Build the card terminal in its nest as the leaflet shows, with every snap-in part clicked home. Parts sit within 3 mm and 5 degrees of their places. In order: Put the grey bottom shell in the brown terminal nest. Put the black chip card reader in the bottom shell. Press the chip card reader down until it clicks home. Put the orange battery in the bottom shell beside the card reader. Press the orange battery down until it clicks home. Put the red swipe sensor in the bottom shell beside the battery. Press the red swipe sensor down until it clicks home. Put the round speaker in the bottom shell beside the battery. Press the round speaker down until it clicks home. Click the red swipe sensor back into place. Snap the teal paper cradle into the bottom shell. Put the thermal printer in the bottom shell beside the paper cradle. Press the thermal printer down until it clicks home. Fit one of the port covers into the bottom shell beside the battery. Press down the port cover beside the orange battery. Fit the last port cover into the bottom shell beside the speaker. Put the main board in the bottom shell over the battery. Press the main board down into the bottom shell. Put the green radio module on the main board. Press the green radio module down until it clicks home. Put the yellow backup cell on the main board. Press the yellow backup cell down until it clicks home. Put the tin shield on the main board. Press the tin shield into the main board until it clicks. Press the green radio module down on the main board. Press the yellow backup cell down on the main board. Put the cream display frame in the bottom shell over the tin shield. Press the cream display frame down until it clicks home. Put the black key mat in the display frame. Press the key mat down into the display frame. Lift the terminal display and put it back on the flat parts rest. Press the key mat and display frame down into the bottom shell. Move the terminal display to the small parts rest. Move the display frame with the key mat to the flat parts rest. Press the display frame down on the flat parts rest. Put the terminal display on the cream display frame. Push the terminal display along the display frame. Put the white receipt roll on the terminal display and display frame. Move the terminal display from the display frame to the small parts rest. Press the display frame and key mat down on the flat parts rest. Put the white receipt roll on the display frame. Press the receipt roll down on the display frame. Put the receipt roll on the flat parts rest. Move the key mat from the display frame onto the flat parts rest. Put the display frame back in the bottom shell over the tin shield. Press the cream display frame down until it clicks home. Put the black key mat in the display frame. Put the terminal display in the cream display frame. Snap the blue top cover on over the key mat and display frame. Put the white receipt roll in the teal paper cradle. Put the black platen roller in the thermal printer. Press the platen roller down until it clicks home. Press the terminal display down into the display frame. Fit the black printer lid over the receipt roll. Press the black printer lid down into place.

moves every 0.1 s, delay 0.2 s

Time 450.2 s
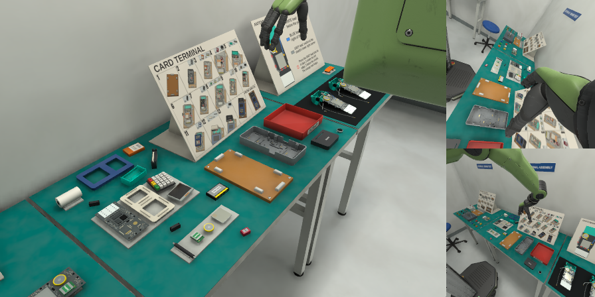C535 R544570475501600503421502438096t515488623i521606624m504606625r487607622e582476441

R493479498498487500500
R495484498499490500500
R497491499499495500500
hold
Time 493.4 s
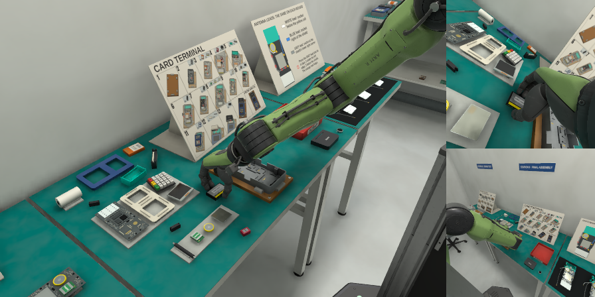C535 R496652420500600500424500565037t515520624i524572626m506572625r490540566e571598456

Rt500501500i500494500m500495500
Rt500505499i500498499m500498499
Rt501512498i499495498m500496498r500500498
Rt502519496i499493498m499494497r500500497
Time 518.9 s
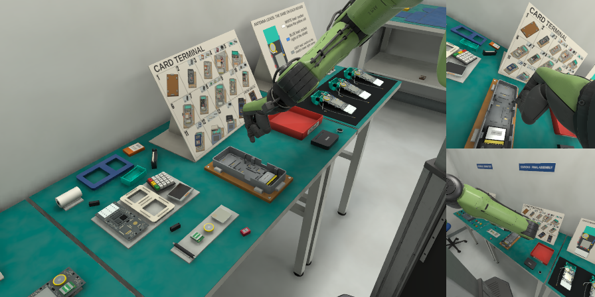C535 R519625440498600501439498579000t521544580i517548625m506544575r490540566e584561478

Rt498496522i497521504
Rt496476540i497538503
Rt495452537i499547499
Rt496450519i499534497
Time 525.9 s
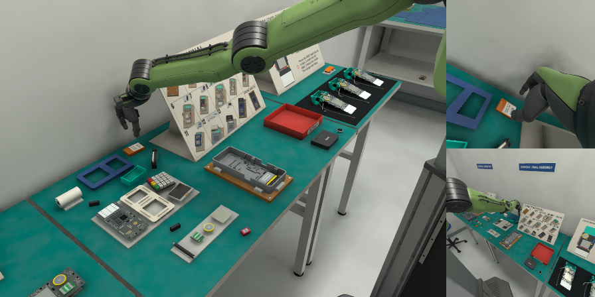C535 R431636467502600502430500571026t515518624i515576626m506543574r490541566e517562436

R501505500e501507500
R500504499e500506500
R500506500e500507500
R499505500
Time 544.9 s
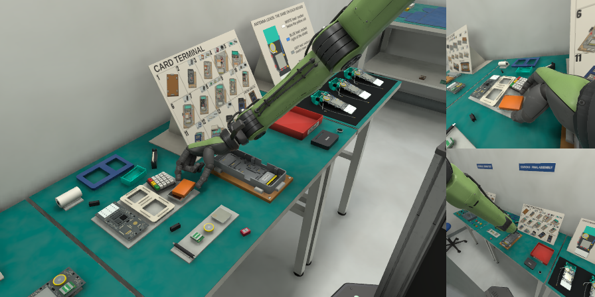C535 R478646424465564432411500545029t515516624i515577625m506544574r490541566e564563442

hold
Rt500506500i500495500
hold
Rt500505500i500495500
Rt500504500i500495500
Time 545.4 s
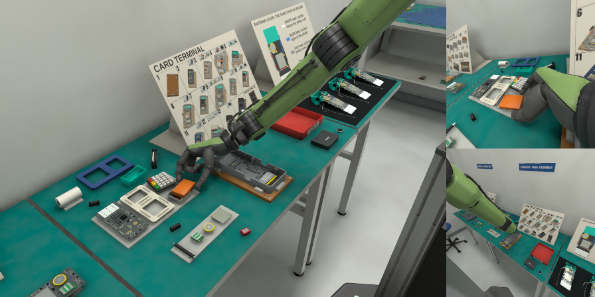C535 R478646424465564432411500545025t515519624i515575625m506544574r490541566e564563442

Rt500504500i500495500
Rt500501500i500499500
Rt500505499i500494499r500500499
Rt501511497i501489497m500500497r500500497
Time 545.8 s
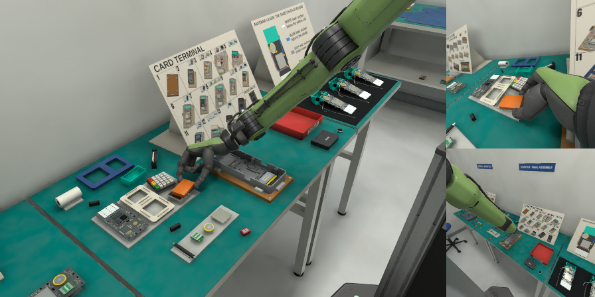C535 R478646424465564431411500545019t515523625i515571626m506544574r490541566e564563442

Rt501509498i501490498
Rt501506499i501493499m500500497r500500497
R500500500m500500497r500500497
Rm500500497
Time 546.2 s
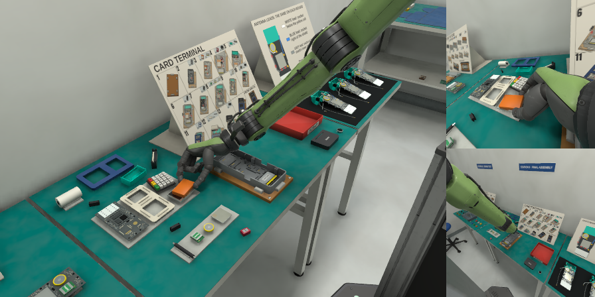C535 R478646424465564432411500545018t515524624i515570625m506544571r490541563e564563442

Rm500500497r500500497
hold
Rt500507499m500500497r500501497
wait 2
Rt501508498i501492498m500501498r500501499
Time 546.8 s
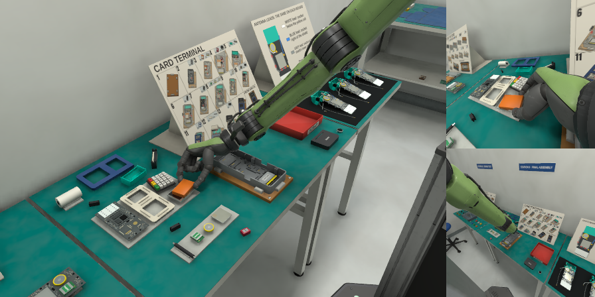C535 R478646424465564432411500545018t515523624i515570626m506544566r490541558e564563442

Rr500501499
Rt501510498i501490498r500501499
Rr500501499
Rm500500499
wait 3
R500499500
R500498500
R500497500
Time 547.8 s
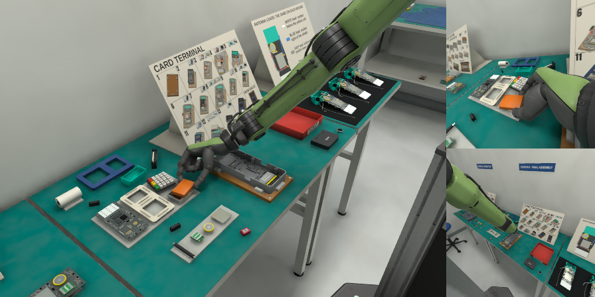C535 R478646424465564432411500545018t515524624i515570625m506545563r490543556e564563442

R500496500e499497500
R500496500
R500495499e499495498
R501496500
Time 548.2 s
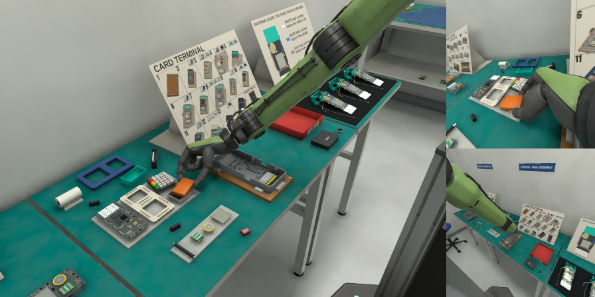C535 R478645424465564431411500545018t515524624i515570625m506545563r490543556e564563443

R500495500e499495498
R501496501e499495498
R500495500
R501497500e500497499
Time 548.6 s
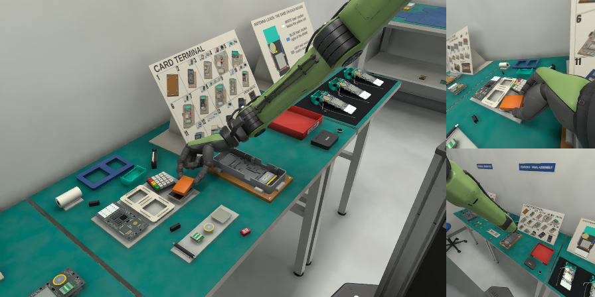C535 R478643424465564431411500545018t515524624i515570625m506545563r490543556e564561443

R500497500
hold
hold
R500498500
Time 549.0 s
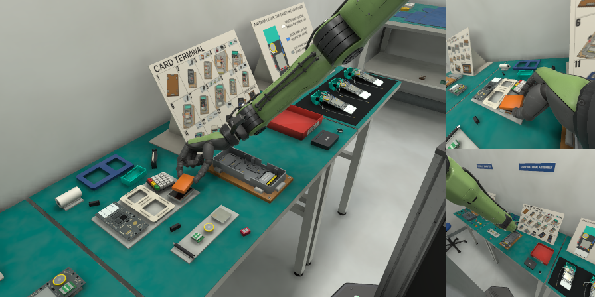C535 R478642424465564431411500545018t515524624i515570625m506545563r490543556e564559443

R499487502500499499500
R500476504499498498500
R505470500499497497500t500511498i501489498
R509473494499496497500t500513497i501487497
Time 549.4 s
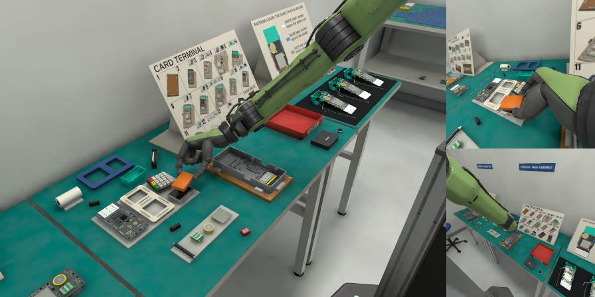C535 R478638425467564431410501544018t515524624i515570625m506545563r490543556e566559446

R508482492502495499500t501515497i502485496
R504492495505494501500t502517496i503483495
R503497496508492504500t502515497i503485496
R504498496510490505500t501509498i501491498
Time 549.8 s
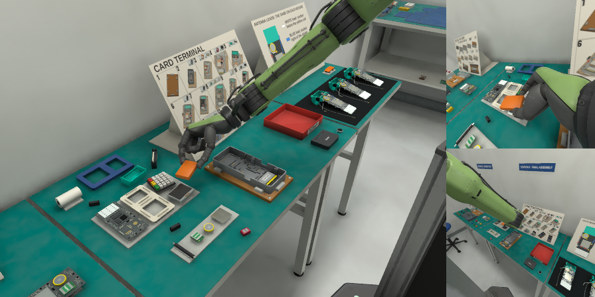C535 R481629423472566430408503539018t514524624i515569625m506545563r490543556e571553459

R504498496511489505500
R505497496512489506500t501510498
R505497496512489506500
R504497496512490505500
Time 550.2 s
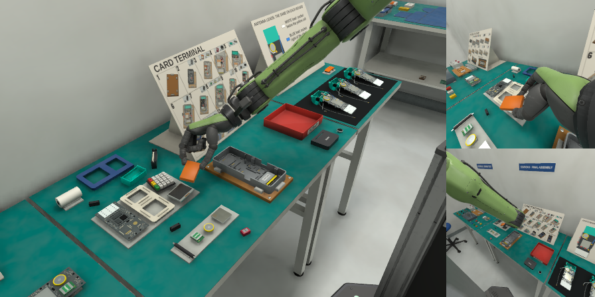C535 R483629422476574437404491526019t514523624i515569625m506545563r490543556e572552461

R504498496512490505500
R504497496511489506500
R504497497511489506500
R504497497512489506500
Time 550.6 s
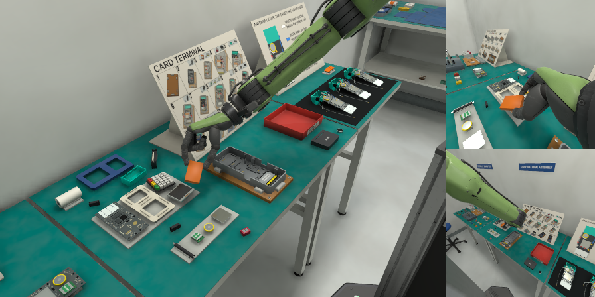C535 R485629421479582448402480508019t514523624i515569625m506545563r490543556e573551463

R505498497512489506500
R505497497511489506500
R504497497511489506500
R504497497512490506500
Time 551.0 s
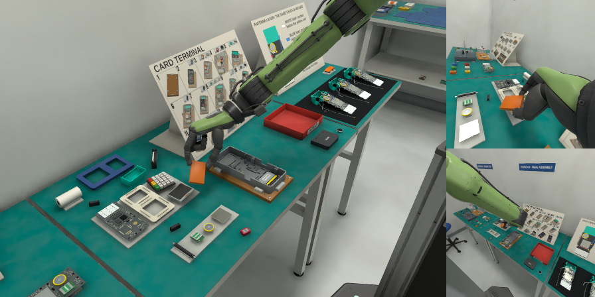C535 R487629420478588458405471489019t514523624i515569625m506545563r490543556e573550464

R504497497512490506500
R504497497511489506500
R504497497511489507500
R504497497511489506500
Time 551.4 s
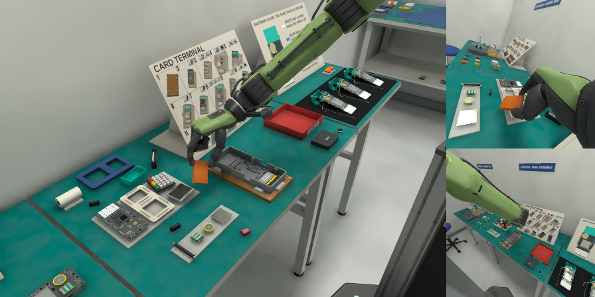C535 R489629420475592470411466470019t514523624i515569625m506545563r490543556e574548466

R504497498509492505500
R503497499507494504500
R502499500506494504500
R502501500506494504500
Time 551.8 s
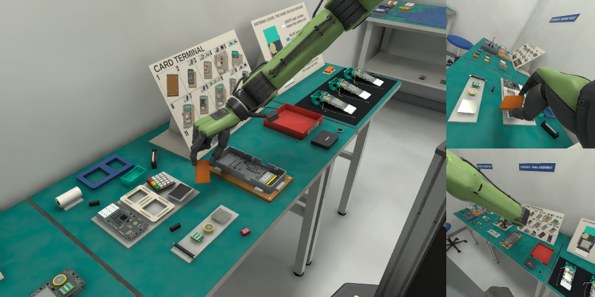C535 R490628420471593480419464453019t514523624i515569625m506545563r490543556e574547468

R502504500507493505500
R503505500509492507500
R503506500511491508500
R503505501511490508500
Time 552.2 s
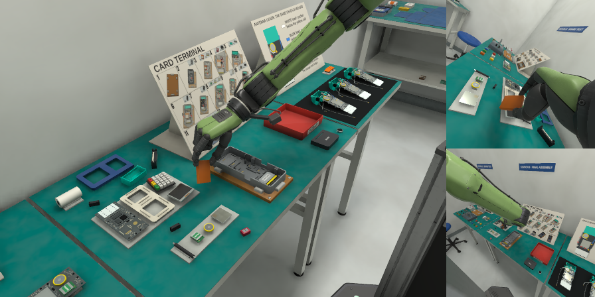C535 R491629421465593486427464443019t514523624i515569625m506545563r490543556e575547468

R503505501511490508500
R503505501511491508500
R503505500511491508500
R503505500512491508500
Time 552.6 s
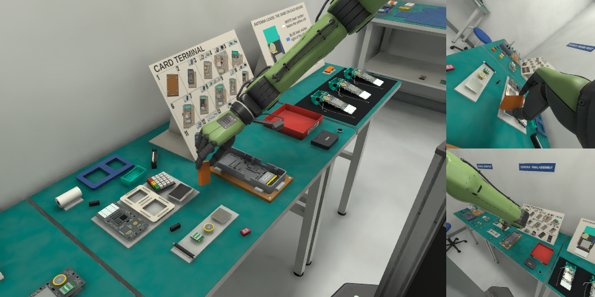C535 R492632422456590495440466428019t514523624i515569625m506545563r490543556e576549466

R503505501512491509500
R503504501511490509500
R503503500511491509500
R503503499511491508500
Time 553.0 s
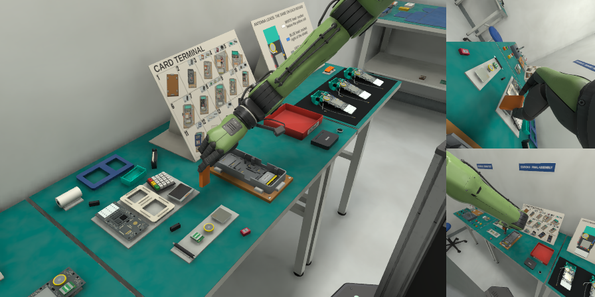C535 R492634423445584503454473415019t514523624i515569625m506545563r490543556e577551465

R503503499511491509500
R502503499511491509500
R502503499511491509500
R502503499511491509500
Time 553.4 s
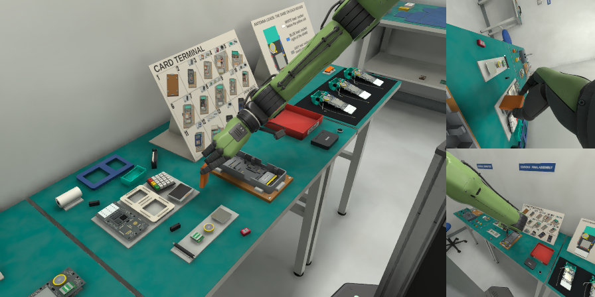C535 R492635424434575507470481407019t514523624i515569625m506545563r490543556e579552464

R502503499511491509500
R502502499511492509500
R502501499509493507500
R501500499506495505500
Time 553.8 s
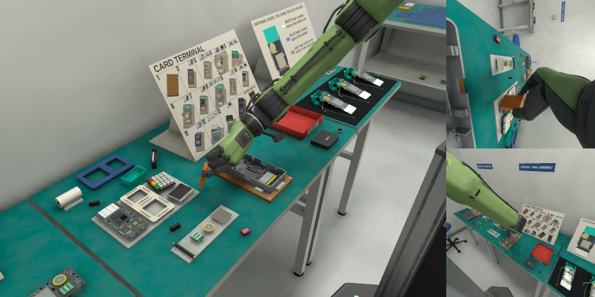C535 R492636424424564509484494402019t514523624i515569625m506545563r490543556e580554462

R501500499
R500500499501499501500
hold
R500500500
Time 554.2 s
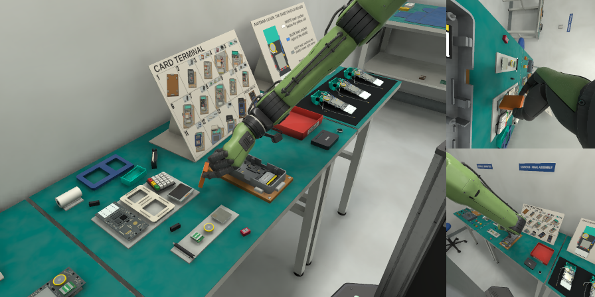C535 R492636424419558508490500401019t515523624i515569625m506545563r490543556e581554462

R501500500
R503500497
R505500495
R505500496
R503499499500500500500
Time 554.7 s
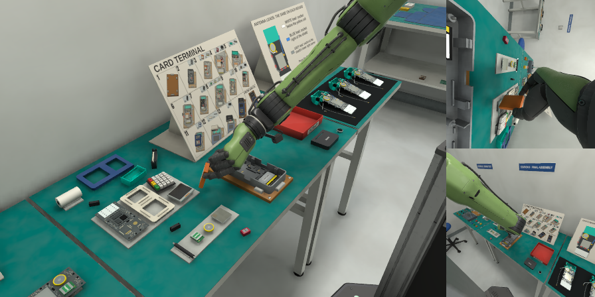C535 R493636423419558508490500401019t515523624i515569625m506545563r490543556e581555462

R501499500
R500499500500500500500
hold
R500500500
R500501500
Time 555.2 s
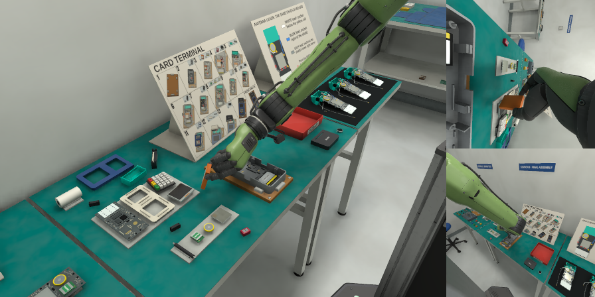C535 R494636422419558508490500400019t515523624i515569625m506545563r490543556e582554462

hold
R500502500
R500503500e500503501
R500504499
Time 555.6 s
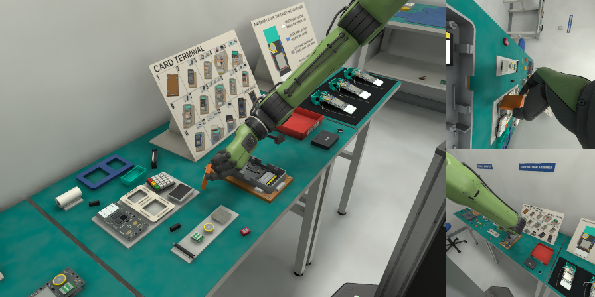C535 R494636422419558508490500400019t515523624i515569625m506545563r490543556e582555462

R500504500e500504501
R500503500
R500504500e500505501
R500504499
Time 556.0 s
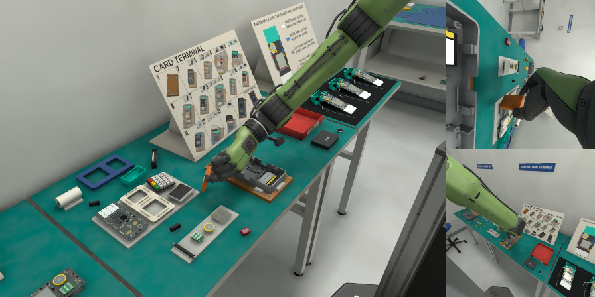C535 R494638423419558508490500400019t515523624i515569625m506545563r490543556e582556462

R500505500e500506501
R500505500
R500506500e500506501
R500505499
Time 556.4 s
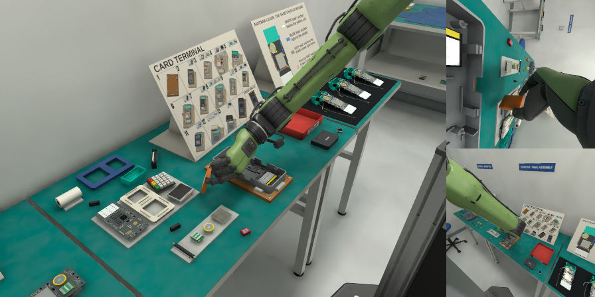C535 R494640423419558508490500400019t515523624i515569625m506545563r490543556e582558462

R500505500e500505501
R500504500
R500504500e500505501
R500504499t502510498
